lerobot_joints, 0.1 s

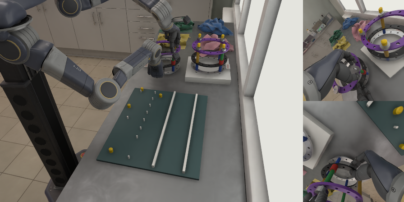R joints -4 53 -63 66 61 -63 153, 495 211 52, 12 94 -31, -4 -31 -95, 0, tips 14 39 123, 23 53 125, 6 52 126, -10 43 56, -22 42 51. L joints 30 96 -100 83 66 -100 122, 556 236 148, 1 -1 -100, -33 -94 0, 35, tips 15 -22 125, 24 -72 126, 7 -72 126, -10 -40 66, -21 -39 59. Torso joints 659. Base. Camera 548 -823 641, -9 78 -62, 100 8 -4
{"right_j1.pos": -4.2, "right_j2.pos": 53.0, "right_j3.pos": -63.1, "right_j4.pos": 65.7, "right_j5.pos": 60.7, "right_j6.pos": -62.8, "right_j7.pos": 152.7, "right_grip.pos": 0, "right_thumb_x.pos": 14.5, "right_thumb_y.pos": 39.1, "right_thumb_z.pos": 123.4, "right_index_x.pos": 23.0, "right_index_y.pos": 53.5, "right_index_z.pos": 125.2, "right_middle_x.pos": 6.0, "right_middle_y.pos": 52.5, "right_middle_z.pos": 125.7, "right_ring_x.pos": -10.0, "right_ring_y.pos": 43.5, "right_ring_z.pos": 55.6, "right_little_x.pos": -22.0, "right_little_y.pos": 41.7, "right_little_z.pos": 50.6, "left_j1.pos": 30.3, "left_j2.pos": 95.9, "left_j3.pos": -100.4, "left_j4.pos": 82.6, "left_j5.pos": 65.6, "left_j6.pos": -99.6, "left_j7.pos": 121.9, "left_grip.pos": 36, "left_thumb_x.pos": 15.3, "left_thumb_y.pos": -22.1, "left_thumb_z.pos": 124.8, "left_index_x.pos": 24.1, "left_index_y.pos": -71.8, "left_index_z.pos": 125.6, "left_middle_x.pos": 6.5, "left_middle_y.pos": -72.1, "left_middle_z.pos": 125.7, "left_ring_x.pos": -9.8, "left_ring_y.pos": -40.3, "left_ring_z.pos": 66.0, "left_little_x.pos": -21.1, "left_little_y.pos": -39.3, "left_little_z.pos": 59.3, "t1.pos": 659.3, "forward.pos": 0.0, "left.pos": 0.0, "turn_left.pos": 0.0}

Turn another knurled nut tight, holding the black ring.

{"right_j1.pos": -4.2, "right_j2.pos": 53.0, "right_j3.pos": -63.1, "right_j4.pos": 65.6, "right_j5.pos": 60.8, "right_j6.pos": -62.8, "right_j7.pos": 152.7, "right_grip.pos": 0, "right_thumb_x.pos": 15.7, "right_thumb_y.pos": 64.2, "right_thumb_z.pos": 112.2, "right_index_x.pos": 21.9, "right_index_y.pos": 44.6, "right_index_z.pos": 122.0, "right_middle_x.pos": 4.0, "right_middle_y.pos": 28.1, "right_middle_z.pos": 107.3, "right_ring_x.pos": -10.3, "right_ring_y.pos": 42.9, "right_ring_z.pos": 55.8, "right_little_x.pos": -21.7, "right_little_y.pos": 41.6, "right_little_z.pos": 50.5, "left_j1.pos": 24.3, "left_j2.pos": 95.9, "left_j3.pos": -103.5, "left_j4.pos": 72.7, "left_j5.pos": 73.3, "left_j6.pos": -105.0, "left_j7.pos": 134.0, "left_grip.pos": 37, "left_thumb_x.pos": 15.2, "left_thumb_y.pos": -22.2, "left_thumb_z.pos": 124.8, "left_index_x.pos": 24.1, "left_index_y.pos": -71.9, "left_index_z.pos": 125.6, "left_middle_x.pos": 6.5, "left_middle_y.pos": -72.1, "left_middle_z.pos": 125.7, "left_ring_x.pos": -9.8, "left_ring_y.pos": -40.5, "left_ring_z.pos": 65.9, "left_little_x.pos": -20.9, "left_little_y.pos": -39.2, "left_little_z.pos": 59.2, "t1.pos": 660.7, "forward.pos": 0.0, "left.pos": 0.0, "turn_left.pos": 0.0}
